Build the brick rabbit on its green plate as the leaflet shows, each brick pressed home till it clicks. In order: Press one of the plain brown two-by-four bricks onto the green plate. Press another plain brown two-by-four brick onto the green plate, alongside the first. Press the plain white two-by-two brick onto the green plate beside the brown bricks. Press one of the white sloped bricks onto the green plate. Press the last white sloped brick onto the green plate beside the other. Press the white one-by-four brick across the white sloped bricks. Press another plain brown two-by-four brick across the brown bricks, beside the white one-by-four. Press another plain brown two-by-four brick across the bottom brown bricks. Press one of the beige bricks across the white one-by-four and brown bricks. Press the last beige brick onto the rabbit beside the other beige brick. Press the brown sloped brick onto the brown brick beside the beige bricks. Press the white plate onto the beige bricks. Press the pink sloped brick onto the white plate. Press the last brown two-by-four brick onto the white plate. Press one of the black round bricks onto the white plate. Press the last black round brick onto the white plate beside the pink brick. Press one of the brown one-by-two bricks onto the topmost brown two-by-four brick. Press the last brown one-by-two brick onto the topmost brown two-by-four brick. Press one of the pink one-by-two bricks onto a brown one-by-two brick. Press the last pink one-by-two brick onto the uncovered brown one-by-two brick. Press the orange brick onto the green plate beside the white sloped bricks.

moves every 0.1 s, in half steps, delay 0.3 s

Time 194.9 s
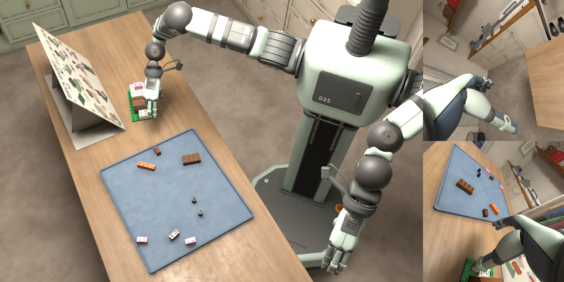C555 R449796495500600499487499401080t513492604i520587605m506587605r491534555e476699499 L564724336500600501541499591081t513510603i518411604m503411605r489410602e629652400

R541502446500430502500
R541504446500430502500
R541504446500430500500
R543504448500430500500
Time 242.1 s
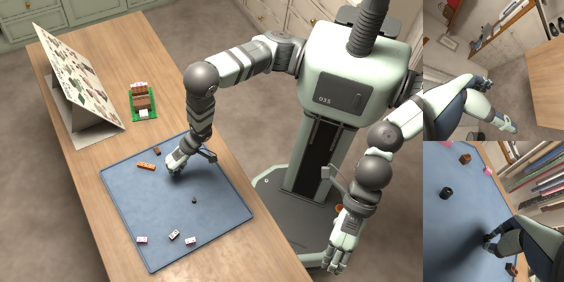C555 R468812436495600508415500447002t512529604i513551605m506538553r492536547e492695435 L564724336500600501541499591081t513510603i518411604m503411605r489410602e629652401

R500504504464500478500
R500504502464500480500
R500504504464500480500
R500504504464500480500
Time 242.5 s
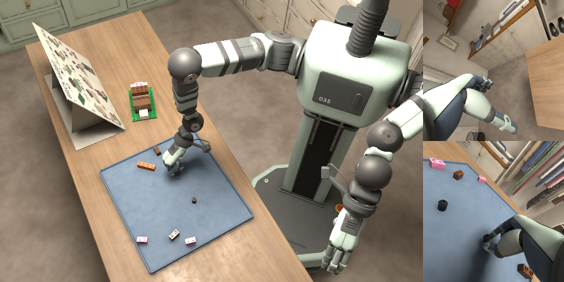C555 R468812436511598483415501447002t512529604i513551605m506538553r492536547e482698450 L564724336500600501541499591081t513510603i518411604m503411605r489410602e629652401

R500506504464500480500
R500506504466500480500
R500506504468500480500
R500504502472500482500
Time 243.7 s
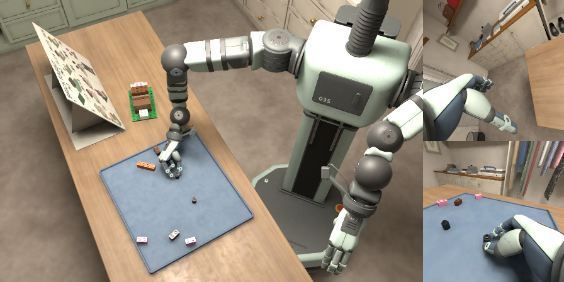C555 R468815435538571440415500447002t512529604i513551605m506538553r492536547e473722480 L564724336500600501541499591081t513510603i518411604m503411605r489410602e629652400

R504498500
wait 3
Rt502509497i502490497
Rt500499500i500499500
Ri500501500
hold
Rt500500499i500501500
Rt500499500i500501500
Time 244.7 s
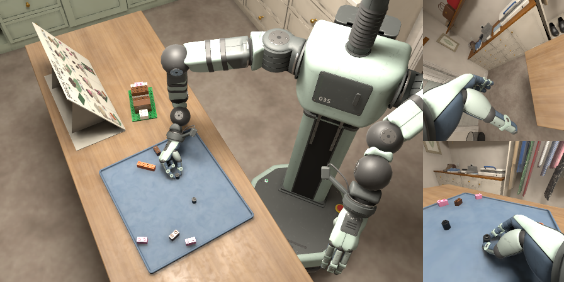C555 R468815435538571440415500447004t513527605i513551606m506537553r492536547e473722480 L564724336500600501541499591081t513510603i518411604m503411605r489410602e629652400

Rt500495500i500505500
Rt500491500i499508499m500499504r500499504
Rt500491500i499508499r500498505
Rt500494500m500500505r500498506
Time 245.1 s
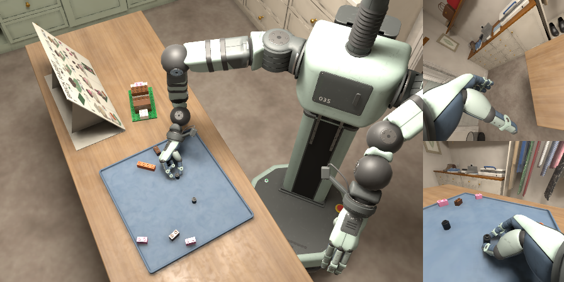C555 R468815435538571440415500447006t513526604i513553606m506537553r492536547e473722480 L564724336500600501541499591081t513510603i518411604m503411605r489410602e629652400

Ri500502500m500500505r500499505
Rm500500505
hold
hold
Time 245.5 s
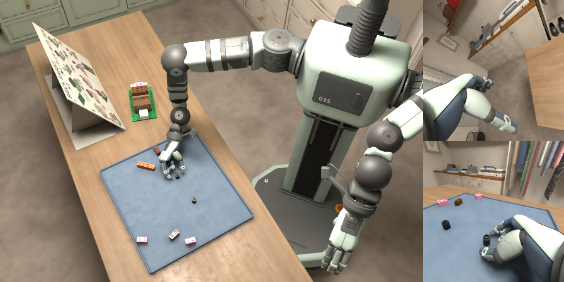C555 R468815435538571440415500447019t512518604i512561605m505537558r492534553e473722480 L564724336500600501541499591081t513510603i518411604m503411605r489410602e629652400

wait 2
R502490500
R502478500
R504472498504500502500
R506476498514500508500
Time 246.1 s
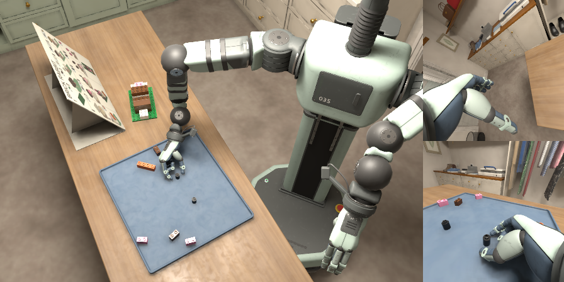C555 R468815435538571440415500447019t512517604i512562605m506536562r492534555e473722480 L564724336500600501541499591081t513510603i518411604m503411605r489410602e629652400

R506482498524500514500
R506486496530500518500
R506486496532500520500
R506486498534500520500
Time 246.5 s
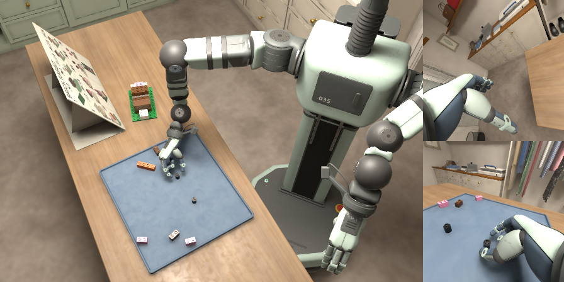C555 R469811435535576445415500447019t512517604i512562605m506536562r492534555e473716478 L564724337500600501541499591081t513510603i518411604m503411605r489410602e629652400

R504488498534500520500
R504488498532498522500
R506488498532498520500
R506488496532500520500
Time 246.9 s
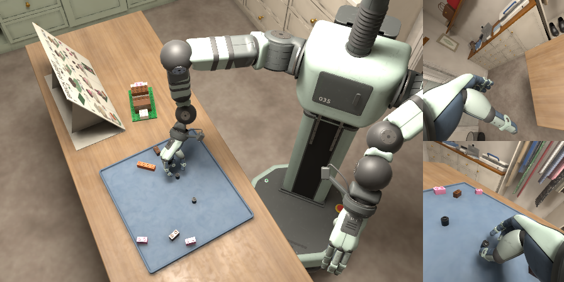C555 R469809435523591464415501447019t512517604i512562605m506536562r492534555e475704465 L564724336501600501541499591081t513510603i518411604m503411605r489410602e629652400

R506490496530500518500
R504490498526500516500
R504492500520500512500
R502494500514500510500
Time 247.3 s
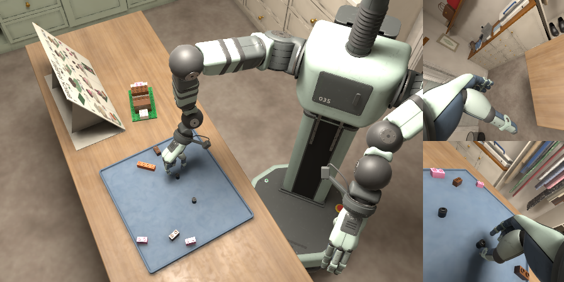C555 R469807435509599486415500447019t512517604i512562605m506536562r492534555e483695450 L564724336501600501541499591081t513510603i518411604m503411605r489410602e629652401

R502496502508500506500
hold
hold
hold
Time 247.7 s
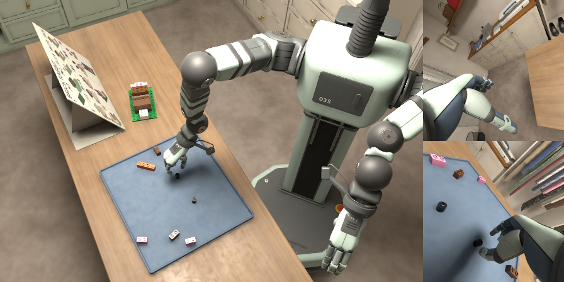C555 R469806435500600499415500447019t512517604i512562605m506536562r492534555e491691439 L564724336500600501541499591081t513510603i518411604m503411605r489410602e629652401

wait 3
R502494502
R502490502
R502486502
R504488502
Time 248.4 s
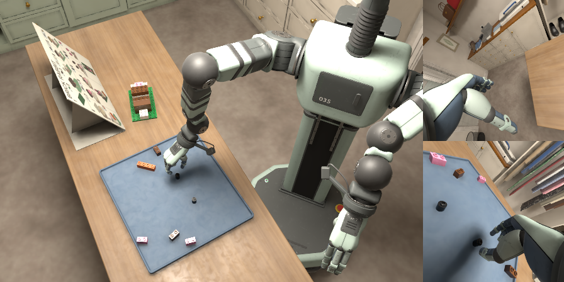C555 R469806435500600499415500447019t512517604i512562605m506536562r492534555e492690438 L564724336500600501541499591081t513510603i518411604m503411605r489410602e629652401

hold
R502496500
hold
hold
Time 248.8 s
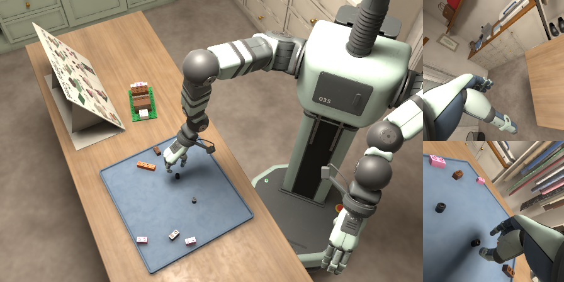C555 R469804435500600499415500447019t512517604i512562605m506536562r492534555e492688439 L564724336500600501541499591081t513510603i518411604m503411605r489410602e629652401

hold
Rt500497501i500504501
Rt500489501i500513501
Rt500480500i500519500
Rt500477498i500523498
Rt500482498
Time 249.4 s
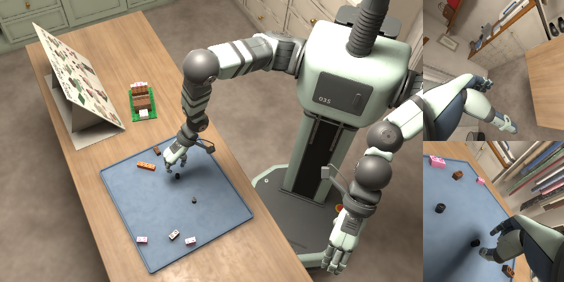C555 R469804435500600499415500447020t512516605i512562605m506536562r492534555e492688439 L564724336500600501541499591081t513510603i518411604m503411605r489410602e629652401

hold
hold
hold
R510498492t500505501i500499500
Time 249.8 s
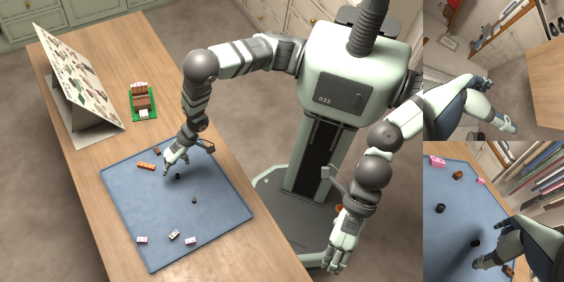C555 R469804435500600499415500447055t512494604i512587605m506537562r492534555e492688439 L564724336500600501541499591081t513510603i518411604m503411605r489410602e629652401

R518496478500498500500t500508500i500495501
R530494456500494500500t500511496i500492501
R541492438500492500500t500512490i500490496
R549494423500488500500t500511487i500490491
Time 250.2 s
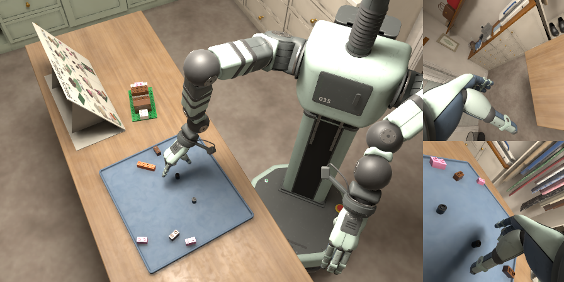C555 R470804434500600499415500447057t512492604i512588604m506537562r492534555e493688438 L564724337501600501541499591081t513510603i518411604m503411605r489410602e629652401

R553498417500484500500t501510490i500490488
R545508430500486502500t501510494i501491490
R535518448500488502500t501511498i501490495
R520522472t501510499i501490498
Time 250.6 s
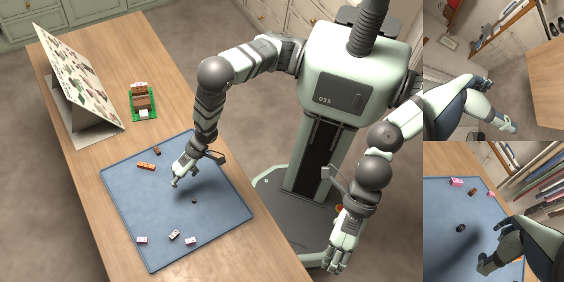C555 R478803420500600499419500441036t513507594i512574599m506537562r492534555e501686430 L564724336500600501541499591081t513510603i518411604m503411605r489410602e629652401

R508520490t501509500i501490500
R502512500i501495500
Ri501495500
Rt499495500i500497499
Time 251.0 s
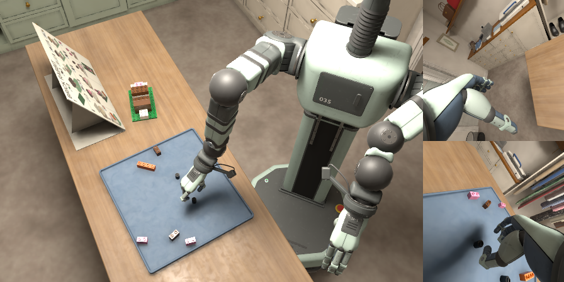C555 R484807410500600500424500436018t514519591i514562592m506537562r492534555e509689423 L565724336500600501541499591081t513510603i518411604m503411605r489410602e629652401

Ri500498500
Rt500498500i500499500
Ri500499500
Rt501505498i501495498m500500499r500500499
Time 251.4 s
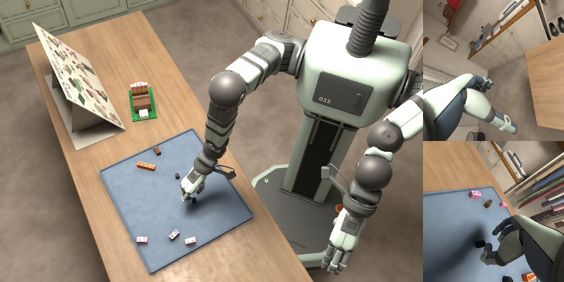C555 R484808410500600500424500436013t514521591i514556591m506537562r492534555e508691423 L564724336500600501541499591081t513510603i518411604m503411605r489410602e629652401

Rt500501500i500499500m500500501r500500501
Rt500502500i500499500
Ri499502501r500500501
Ri500502500
